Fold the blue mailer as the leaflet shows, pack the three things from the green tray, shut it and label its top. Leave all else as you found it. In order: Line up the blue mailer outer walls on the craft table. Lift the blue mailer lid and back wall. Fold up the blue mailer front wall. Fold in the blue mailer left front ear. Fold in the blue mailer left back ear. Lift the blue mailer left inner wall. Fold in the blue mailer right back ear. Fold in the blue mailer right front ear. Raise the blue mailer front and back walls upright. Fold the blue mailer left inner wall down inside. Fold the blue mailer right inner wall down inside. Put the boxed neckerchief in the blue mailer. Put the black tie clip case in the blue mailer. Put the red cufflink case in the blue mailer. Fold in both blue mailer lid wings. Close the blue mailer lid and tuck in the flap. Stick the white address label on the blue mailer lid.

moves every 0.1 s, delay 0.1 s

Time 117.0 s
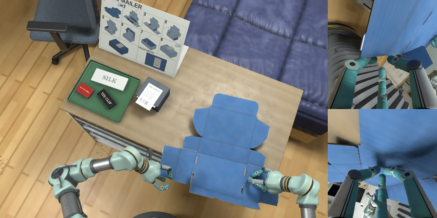C570 R589822283445581521460497408010t500486646i510506646m488506647e612776201 L496822282561575473569466564026t500521647i518489647m482489647e394795279

L502499527
Ri512502504 L503499528
L503499528i500501500
Ri513503505 L504498524
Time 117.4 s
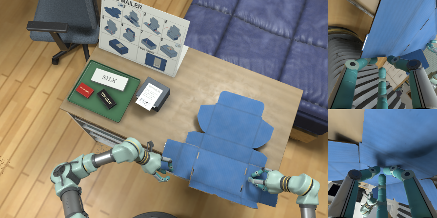C570 R589822283445581521460497408010t500486646i510505646m488506647e612776201 L496822291561574473569466564026t500521647i518489647m482489647e397793281

L503498518
Ri514504505 L502499510i501501500
R499503498 L500498503
Ri514504505 L499498497
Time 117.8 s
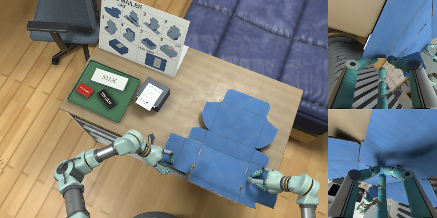C570 R589822283445581521460497408010t500486646i510506646m488506647e612776201 L497822298561574473569466564026t500521647i518490647m482489647e400792284

Ri515504505 L497492494
Ri515505505 L497484493
L497480494i500499500
Ri516506505 L499485496
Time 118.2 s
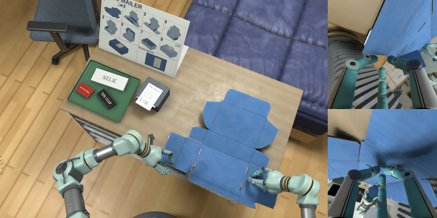C570 R589822283445581521460497408010t500486646i511505646m488506647e612776201 L497820297561575473569466564026t500521647i519490647m482489647e399791284

hold
L500497499
Ri516507506
hold
Ri517507506
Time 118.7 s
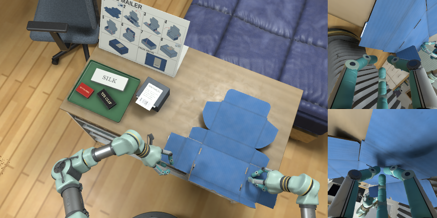C570 R589822283445581521460497408010t500486646i511506646m488506647e612776201 L496817296561574473569466564026t500521647i518489647m482489647e398790285

hold
Ri517508506
L500498498
hold
Ri518508506
hold
Ri518509506
hold
R499503498 L501498501499499500500t500502500i501499500m498499500
R499495498i519509506 L507493513498493499500e508503502
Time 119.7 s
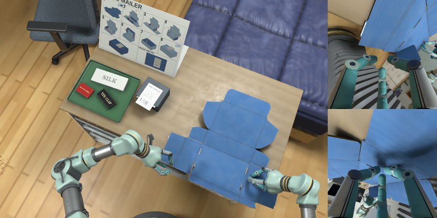C570 R589822283445581521460497408010t500486646i511506646m488506647e612776201 L496817296561574473569466564026t500521647i518489647m482489647e398789285

R497486498 L514487528496487497500t500502500i502499500m497499500
R482481503502501499500i517509505 L522484541494482496500t500502500i502499500
R464482511505502498500i511506503 L527484547492480495500t500502500i502499500m498499500
R446487518507502497500i499500500 L532485549492479494500t500503500i503499500m498499500
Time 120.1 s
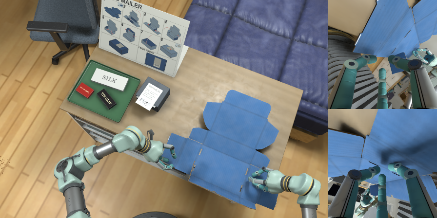C570 R588819283445581521460497408020t500486646i525513651m488506647e613775201 L500814304566572478560468573031t500524647i520488647m480488647e401790286

R440494521507502497500i488494496 L534488550491479494500i502499500
R441502521508502497500i485493495 L535491551491480493500t500503500i503498500m497498500
R448509518509502497500 L535493552491480493500
R465513512508502497500i494497498 L534495551490481492500t500502500i502498500m497498500
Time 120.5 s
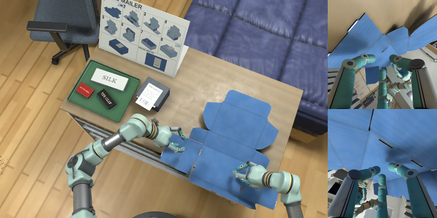C570 R570817290449581529458506409016t500486646i518510649m488506647e609779204 L512809321575565487539473588037t500527647i523487647m477487647e412790290

R482514505 L533497551490481492500t500502500i502499500
R494513501 L531500549489482491500t500502500i502499500m498499500
R499512499 L529502549489482491500t500502500i502499500
R500508499 L525504547489483490500t500502500i502499500m498499500
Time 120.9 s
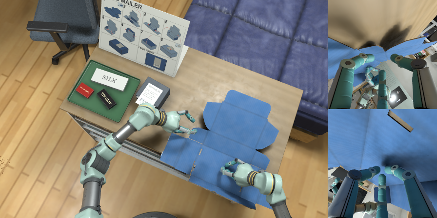C570 R561822294451580535457513411011t500486646i511507646m488506647e606785205 L525809341583556497514484598043t500530647i526485647m474485647e430790293

L521505545488483489500t500502500i502499500
Ri505501502 L515508541488484489500t500502500i502499500m498499500
Ri507502503 L510509536488485489500
Ri508502503 L505507524491489492500
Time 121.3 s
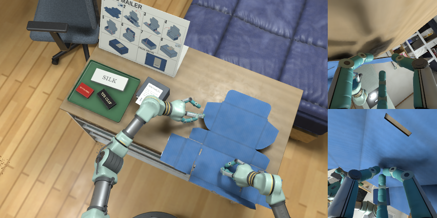C570 R561823294452580536457514411008t500486646i507505644m488506647e606786205 L532810357589545506494498600048t500532647i528484647m472484647e442788294

Ri509503504
Ri510503504
Ri511503505
Ri512503505
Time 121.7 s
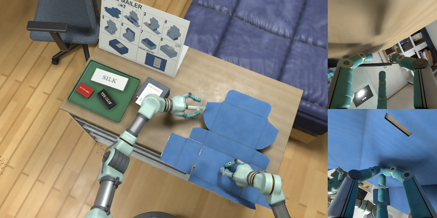C570 R561823294452580536457513411008t500486646i507506644m488506647e606786205 L533812362591541510487505599049t500533647i528484647m472484647e445788294

Ri513504505
Ri513504505
Ri514504506
Ri515505506
Ri516505506
Ri516505506
Ri517505506
hold
Ri518506506
Ri519506506
R500505498 L503498496
R500507498i520506506 L513498492
L522498487500501500500
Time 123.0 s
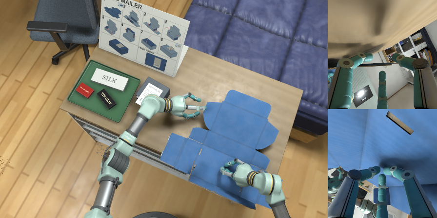C570 R561822294451580536457514411009t500486646i509506645m488506647e606786205 L533812361591541510487504599049t500533647i528484647m472484647e445789294

Ri521507507 L527498486
R500507499 L527498486
Ri523508507 L525499487
L521493486503502500500
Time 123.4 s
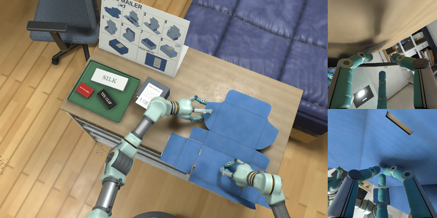C570 R561822294451580536457514411009t500486646i509506645m488506647e606786205 L541812358591541510488504599049t500533647i528484647m472484647e449789293

Ri524508508 L512482483509507501500
Ri525508508 L503472481514512501500
Ri526508508 L497470479517515502500
L494473478517516503500
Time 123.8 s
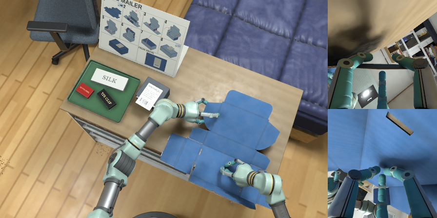C570 R561822294451580536457514411009t500486646i509506645m488506647e606786205 L546806352591541506496494600049t500533647i528484647m472484647e449789293

Ri527509508 L493476476517517504500
L491478475517517503500
Ri528509508 L490480475516518502500
Ri529509508 L489483473516518502500
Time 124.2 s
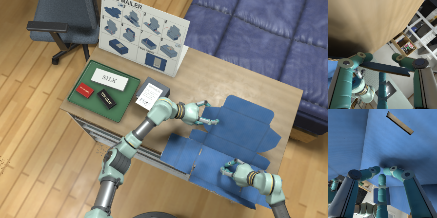C570 R561822294451580536457514411010t500486646i509506645m488506647e606786205 L544798343590544497516474595049t500533647i529484647m472484647e444788294

L488484472516518501500
R500508498i530509508 L487486470516518501500i500499500
L485488469516518500500m500500499
Ri530510508 L488492477512514500500
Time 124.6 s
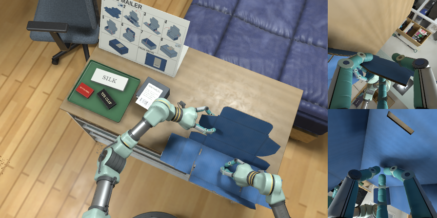C570 R561822294451580536457514411010t500486646i510506646m488506647e606786205 L540794335588547489533459585050t500533647i529484647m472484647e441788295

Ri531510507 L496498494504506501500
L504503512496497501500i499499499
Ri531510507 L509507521492492502500
L504508523491492502500
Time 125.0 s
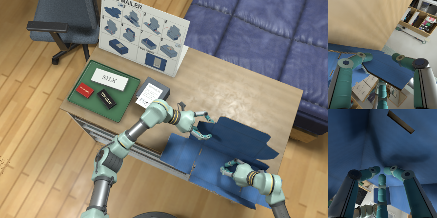C570 R560822294451580536457514411010t500486646i510506646m488506647e606786205 L538793331586548484541452578050t500533647i529484647m472484646e439787295

Ri532510507 L492507521494494501500
L481504519496496501500
Ri533511507 L474502517498498500500
L472501516498499500500i500500501
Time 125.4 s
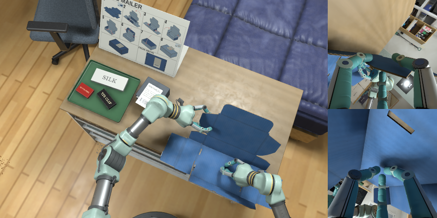C570 R560822294451580536457514411010t500486646i510506646m488506647e606786205 L536795339586548487535460585050t500533647i528483646m472484646e439785296

Ri533511507 L472501516498499500500
L476501514
Ri534511507 L485500508
hold
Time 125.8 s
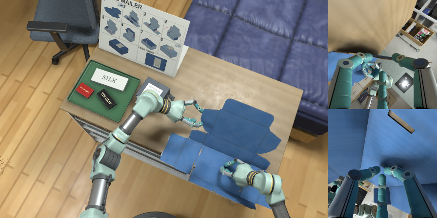C570 R560822294451580536457514411010t500486646i511506646m488506647e606786205 L528796344587548486535462586050t500533647i529483647m472484646e436784297

L499499500
hold
Ri535511507
Ri535512507
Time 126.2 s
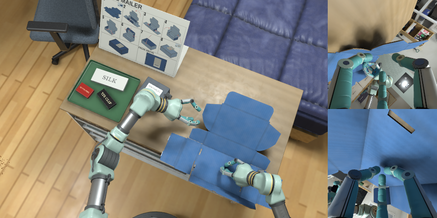C570 R560822294451580536457514411010t500486646i511506646m488506647e606786205 L526796345587548487535462586050t500533647i528483647m472484646e435784297

hold
hold
L501500500
Ri536512507
hold
L501499499
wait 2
Ri536512506 L498499495494497504500t500497499i498502499m501501500
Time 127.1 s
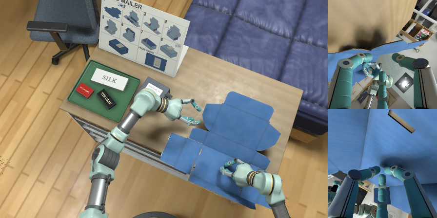C570 R560822294451580536457514411011t500486646i511507646m488506647e606785205 L526796345587548487535462586050t500533647i528483647m472484646e436784297

Ri537512506 L496500491488493508500t500492498i491506497m508505498
L493500488483491511500t500496500i496503500m504502500
L492501486482490512500t500493498i492505497m508505497
L491501485482489513500t500499501i500500501m500500501
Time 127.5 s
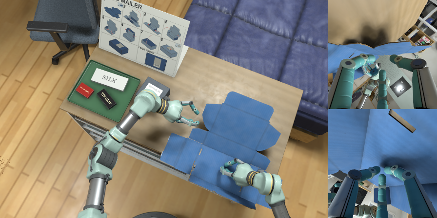C570 R560822294451579536457514411011t500486646i512507646m488506647e606785205 L524797343583554486531477592038t500527646i523487646m477487646e433783297

Ri536512507 L489503484482489513500t500496499i495503499m505503499e484488504
Re496507500 L485507483483489513500t500488496i486508494m514508494
L480511482483488512500t500497500i498501501m502501501
L474520481484488512500t500500502i501499503m499499503
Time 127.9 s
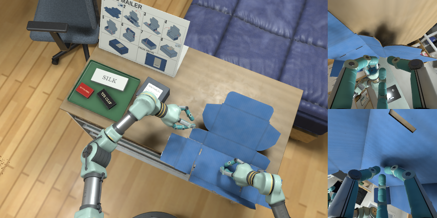C570 R560822294451579536457514411011t500486646i512507646m488506647e605786205 L519799336576563484518503598016t500517644i513493643m487492643e425779298

L471528484485488512500t500500501i499500501m501500501
Ri536513507 L477536492486489511500t500487495i484509492m516509492
L488538503488491510500t500497501i498501501m503501501
L505538514490492508500t500500502i502499503m498499503
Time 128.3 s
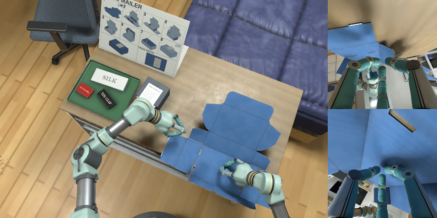C570 R560822294452580536457514411011t500486646i512507646m488506647e605786205 L511808333570569483504519598005t500513643i508495642m492495642e419780297

L519534522492493507500t500502501i502499502m498499502
L528526523495495505500t500490495i487508493m512507493
L528519520497496504500t500498500i498501499m502501499
L519510513t500493497i491505495m509505495
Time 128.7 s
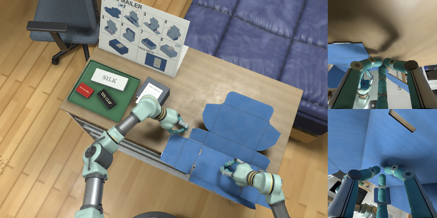C570 R560822294451580536457514411011t500486646i512507646m488506647e605786205 L517820340566573481495529596000t500510643i506497643m493496642e429781298

Lt500504503i506496504m495497504
L502500502500499501500t500499500i498501500m502501500
L500499500t500505503i505497503m495497503
Ri536512507 Lt500503502
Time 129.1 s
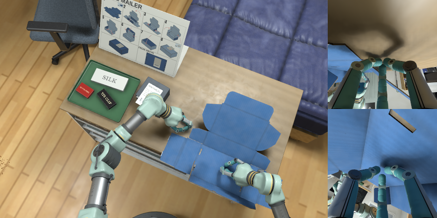C570 R560822294451580536457514411011t500486646i512507646m488506647e605786205 L520822342565574482493529595004t500511645i508496644m492496644e437780299

Li504497502
L505499498
L511500495
L517500492
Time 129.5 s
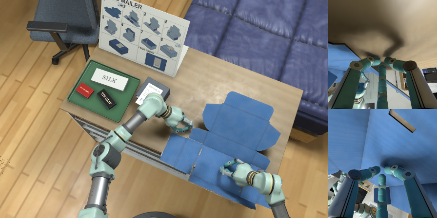C570 R560822294451580536457514411011t500486646i512507646m488506647e605786205 L521822342565574482493529595011t500514647i512493646m488494646e437780299

L520500490
L518498489
L511495487501500500500m500498501
L504493484502500501500m499496502
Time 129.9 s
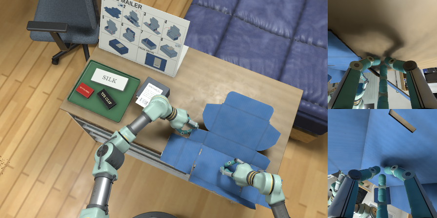C570 R560822294451580536457514411011t500486646i512507646m488506647e605786205 L526821339565574482493529595010t500514647i512493646m489498645e440781298

L497492481503500501500m498494502
L493490481503499501500m499494502
L492490480503499501500m499495501
L493491479m500495501
